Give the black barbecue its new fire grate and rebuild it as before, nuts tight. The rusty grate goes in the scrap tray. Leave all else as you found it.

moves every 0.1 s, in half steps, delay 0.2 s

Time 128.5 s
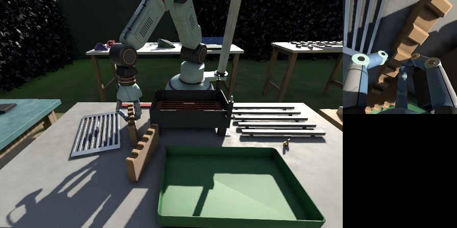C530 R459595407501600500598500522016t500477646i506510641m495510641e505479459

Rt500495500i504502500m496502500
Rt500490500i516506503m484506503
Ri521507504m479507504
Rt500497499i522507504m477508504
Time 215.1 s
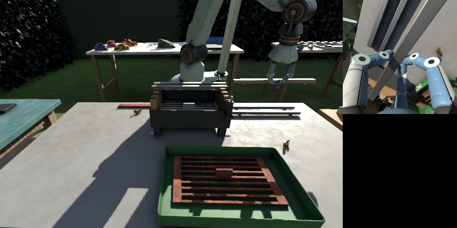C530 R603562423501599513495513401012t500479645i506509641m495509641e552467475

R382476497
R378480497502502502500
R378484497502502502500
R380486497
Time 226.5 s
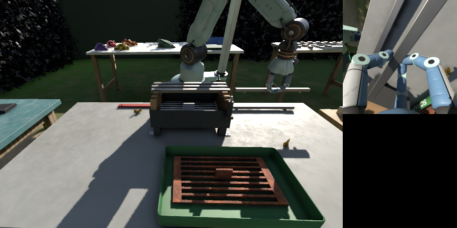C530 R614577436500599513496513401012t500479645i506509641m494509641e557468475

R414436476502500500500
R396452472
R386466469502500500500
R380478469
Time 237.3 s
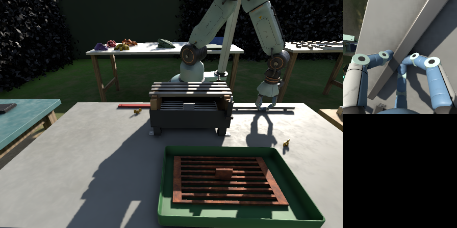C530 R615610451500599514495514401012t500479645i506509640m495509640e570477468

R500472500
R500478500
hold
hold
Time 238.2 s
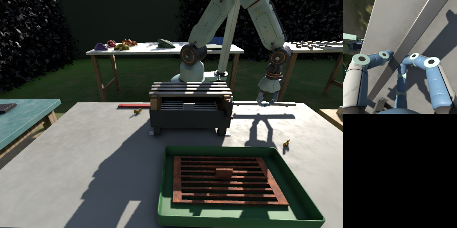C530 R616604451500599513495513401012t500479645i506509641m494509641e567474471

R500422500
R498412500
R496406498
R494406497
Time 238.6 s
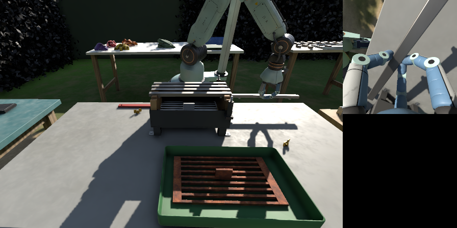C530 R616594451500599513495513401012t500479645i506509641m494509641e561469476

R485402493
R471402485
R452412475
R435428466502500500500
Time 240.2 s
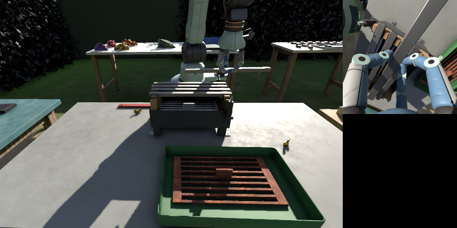C530 R551551419503599516496516401012t500479645i506509641m494509641e535459490

R402520451
R414528456500498500500
R433540466
R456546476
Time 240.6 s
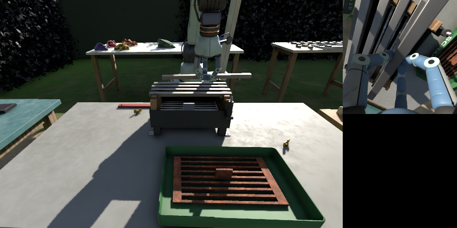C530 R531553409503598517496517402012t500479645i506509641m494509641e533463479

R479536488
R492524497
hold
R500500500
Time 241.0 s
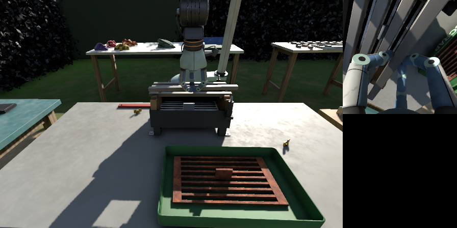C530 R519563402503598518496518402012t500479645i506509641m494509641e530467471

hold
hold
R500498500
R500502498
R502506498
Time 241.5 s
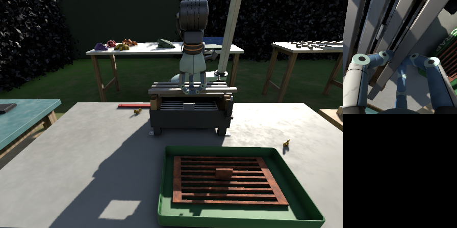C530 R518565402503598517496517402012t500479645i506509641m494509641e530467470

R502508498
R500508500
R500506500
R500506500
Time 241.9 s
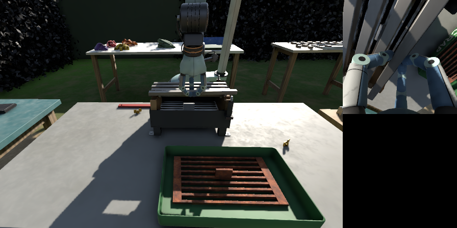C530 R519567402503598517496518402012t500479645i506509641m494509641e530467469

R500506500
R500508500
R500508500
R500506500
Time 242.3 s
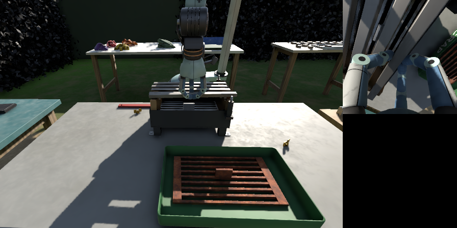C530 R519569402503598517496518402012t500479645i506509641m494509641e530468468

R500504500
R500502500
hold
hold
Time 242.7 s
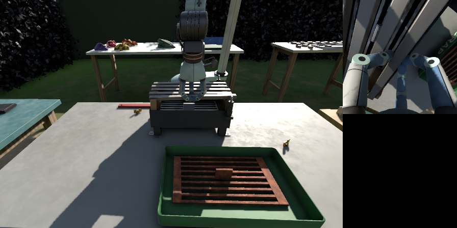C530 R519571402503598517496517402012t500479645i506509641m494509641e530468467

R500496500
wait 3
R500500500i483486486m518486486
Rt500519490i489490491m512490491
Rt500506498i503498501m497498501
Rt500496501i516505505m484505505
Rt500494501i518506506m481506506
Rt500494501i519506506m481506506
Ri511503503m489503503
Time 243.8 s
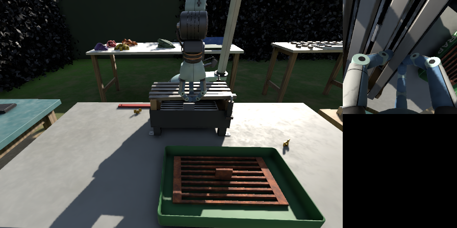C530 R519571402503598517496517402017t500478646i508510642m492510642e530468467

Ri503500501m498500501
Ri499499499m502499499
R500494502i497499499
R500488502
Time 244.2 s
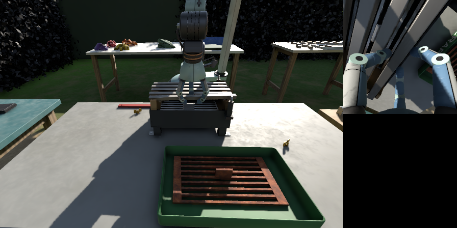C530 R519571402503598517496517402042t500474646i526515647m474515647e530468467

R500474502
R500462500t500498501
R500466500t500500501
R500478500t500501500
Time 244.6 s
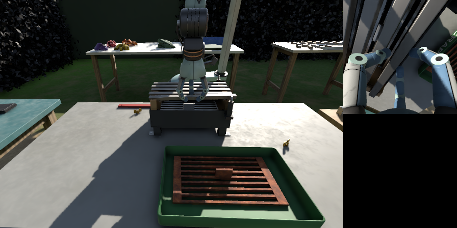C530 R519568402503598517496517402039t500472647i524514647m476514646e530468469

R500488500
hold
hold
hold
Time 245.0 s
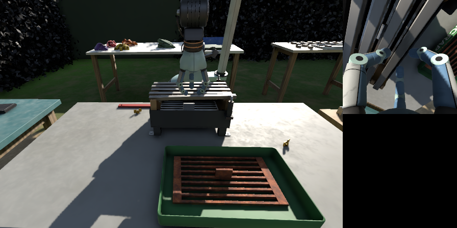C530 R519563402503598517496517402039t500472647i523514647m476514646e530467471

Rt500498501i502501501m498501501
Rt500486504i512507504m488507504
Rt500469505i529516505m471516505
Rt500453500i540523500m463521501
Rt500460496i536521496m464521496
hold
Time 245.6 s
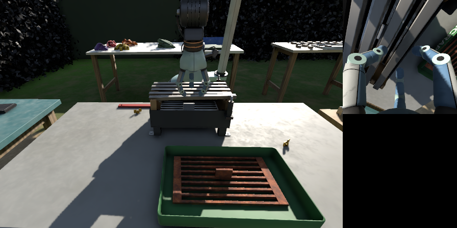C530 R519563402503598517496518402065t500459651i535520651m465520651e530467471

Rt500489496
hold
Rt500497499
Rt500499500
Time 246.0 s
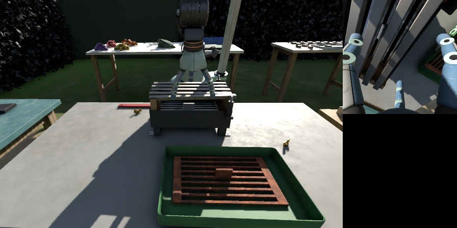C530 R519563402503598517496518402142t500420648i568540648m432540648e530467471

Rt500501501i501500500
R498498502t500513501i491495500m509494500
R491494509t500513500i490494500m510494500
R478488522498502502500i491494499m509494499
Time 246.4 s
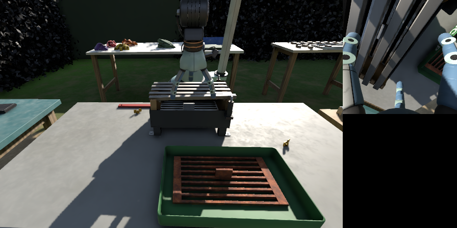C530 R519563402503598517496518402142t500418647i571541647m430541647e530467471

R464482537496502502500t500507499i492495499m509495499
R449478555496500502500t500506500i491494500m510494500
R431478572496500502500t500506500i490494500m511494500
R420482583494500501500t500506500i489494500m511494500
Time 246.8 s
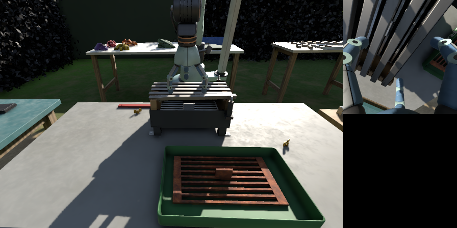C530 R513560408502599515495515401118t500432647i558533647m443533646e530464476

R415486590494500501500t500507500i490494500m510494500
R413490594494500501500t500508500i490494500m511494500
R411494592494500503500t500508500i490494498m511494497
R413498592494500503500t500508500i490494494m510494493
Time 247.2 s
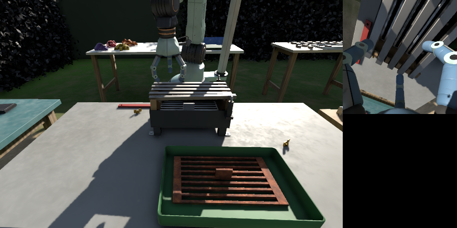C530 R495556427502599510495510401093t500440647i545526647m456526646e532459490

R413502592496500504500t500509500i490494490m511494488
R415510589496500504500t500509500i490494488m507496491
R418520583496500504500t500512494i496498494m503498494
R427536575496500504500t500512490i497498495m502499496
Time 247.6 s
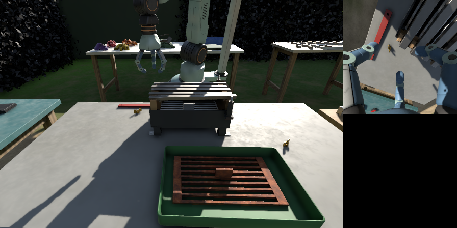C530 R478555445502600505495505400069t500449647i534519641m468519640e536458497

R438554564t500512488m501499498
R453570548498500502500t500509495i496498497m504498498
R471582527t500508500i489494495m510494495
R487588513t500498503i500501500m500500499
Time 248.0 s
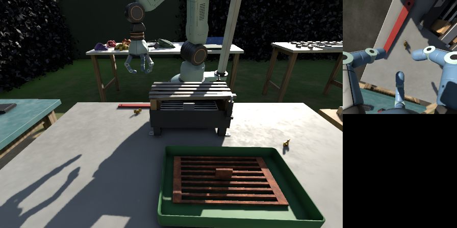C530 R462565463501600501495501400049t500466636i528516633m472516633e532459494

R496590504t500499497m497501501
R500590502t500499495
R500588500i503501501
R500584500t500500498
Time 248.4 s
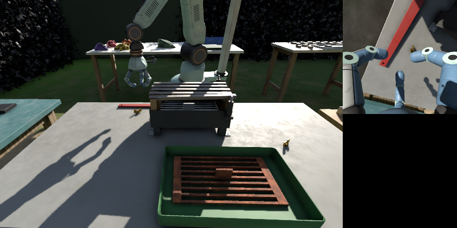C530 R459584465500600500495500400045t500468636i526515632m474515632e520461488

R500578500
R500564500
R500544500
R500524500
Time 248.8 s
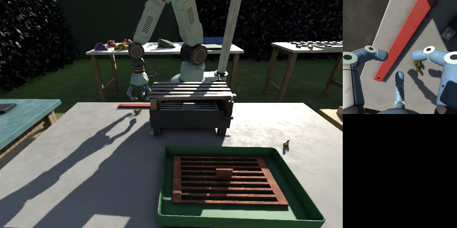C530 R459603465500600501495501400047t500468633i527515632m473515633e507466480

hold
hold
hold
R500500500
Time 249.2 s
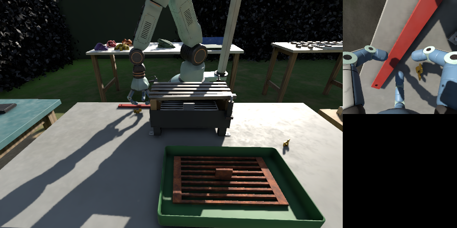C530 R459607465500600500495500400047t500468633i527515632m473515633e502469477

R500504500
R500510500500498500500
R500516498
R500522498
R500522500
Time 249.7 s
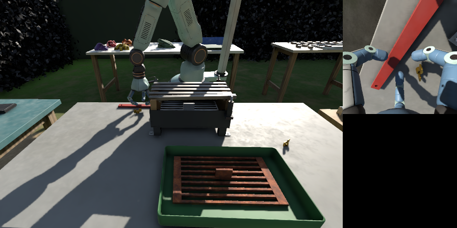C530 R459608465500600500496500400047t500468633i527515632m473515633e501470476

R500518500
R500512500
hold
hold
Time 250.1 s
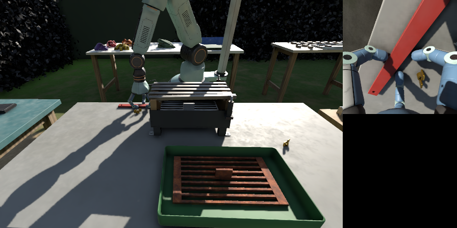C530 R459613465500600500496500400047t500468633i527515632m473515633e498472474

hold
R500500500t500510500i491495500m509495500
Rt500511500i490494500m511494500
Rt500511500i490494500m511494500
Rt500500499i495497500m502499500
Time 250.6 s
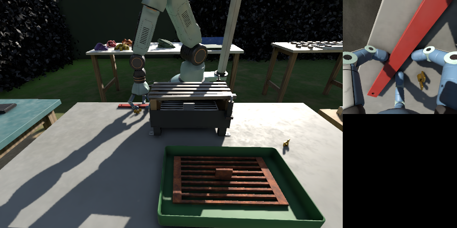C530 R459613465500600500496500400044t500470633i526515633m474515633e498472474

Rt500506495i494495494m506495494
Rt500513491i486490488m513490488
Rt500518489i482487483m519486483
R500500500i485487487m515487487
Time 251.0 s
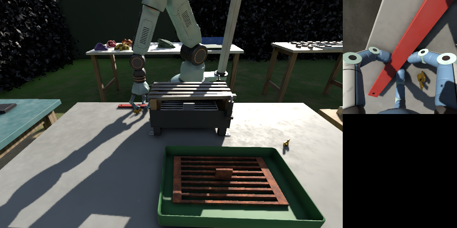C530 R459613465500600500496500400031t500474633i518512633m481512633e498472474

Rt500520488i490485491m511485490
R500502500i495485494m506485493
Rm504485494
hold
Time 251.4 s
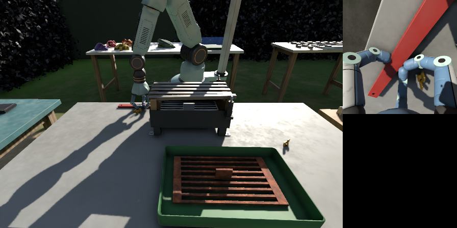C530 R459613465500600501496501400020t500475633i508512627m492512627e498472474

R500502502t500520487i497484494m503484493
hold
R500502500
Rt500521485i499483494m502483493
hold
Ri500483495m501483494
hold
R500498500i501483496m500483495
R500492500
R500486500t500522484i502483496m498483495
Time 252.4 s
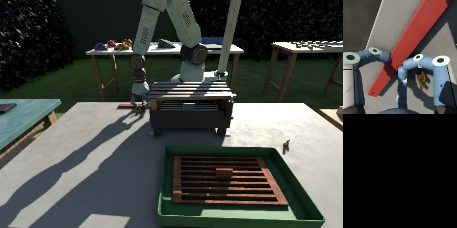C530 R459613465500600500496500400019t500474633i507511628m492511628e498472474

R500480500
R500478500t500521487i490488488m510488488
R500480500
R500482500
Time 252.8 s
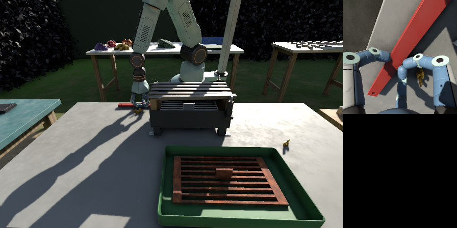C530 R459611465500600500496500400019t500474634i508510629m492510630e500471475

hold
hold
hold
R500502500
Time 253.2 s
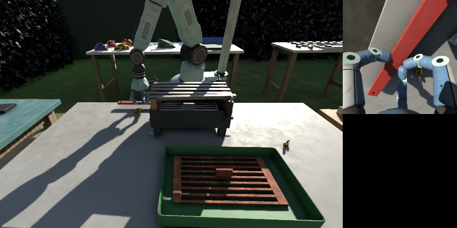C530 R459608465500600500496500400020t500474634i507511629m492511629e502469476

R500508500
R500514500
R500516500
R502514500
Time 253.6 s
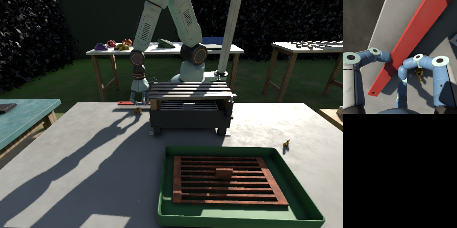C530 R459609465500600500496500400020t500474634i507511629m492511629e501470476

R502510500
R500504502
hold
Ri493487490m508487489
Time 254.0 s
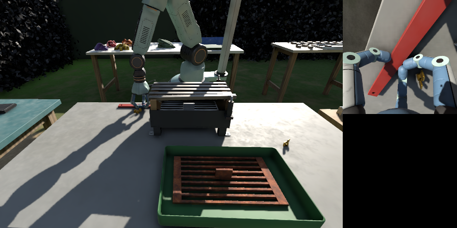C530 R459613465500600500496500400019t500474634i507511629m493511629e498472474

hold
R500502500t500516492i495490493m506490492
Rt500506498i498496498m502496498
Rt500499501i501501500m499501500
Rt500498504i503502501m497502501
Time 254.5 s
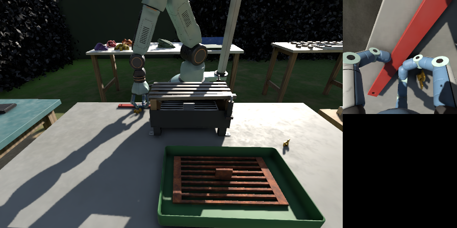C530 R459613465500600500496500400019t500474634i506511628m493511628e498472474

Rt500495507i505503501m495503501
Rt500492507i515506503m485506503
Rt500486506i516504503m484504503
Rt500484505i514502503m486502503
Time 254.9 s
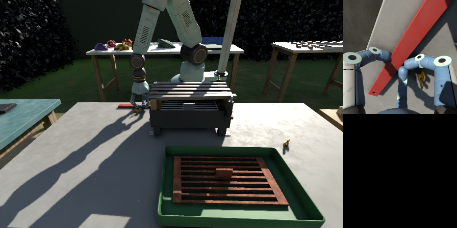C530 R459612465500600500496500400024t500473637i510513629m490513629e498472474

Rt500485502i508500502
Rt500485502i505500501m496500501
Rt500489500
hold
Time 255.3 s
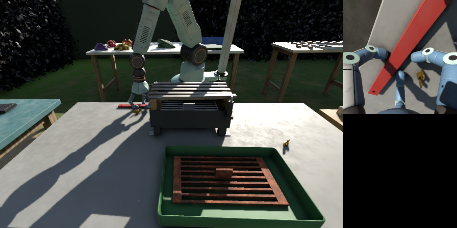C530 R459612465500600501496501400047t500466638i525516632m475516632e499472474

R502504500t500493501m499500500
R502496500t500491503
R500486502t500495501
R500472502t500500501
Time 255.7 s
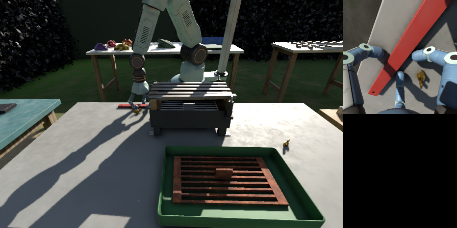C530 R459612465500600501496501400053t500460636i527516632m473516633e498472474

R500460500t500508499
R500464500t500511497
R500476500t500511496
R500490500
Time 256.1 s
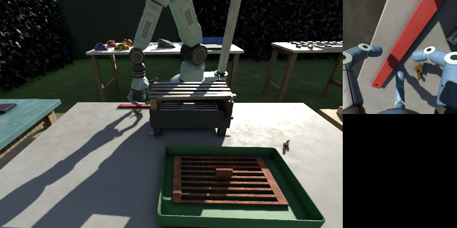C530 R459607465500600500496500400055t500457638i527516632m473516633e503469477

R500496500
hold
hold
Ri500500501
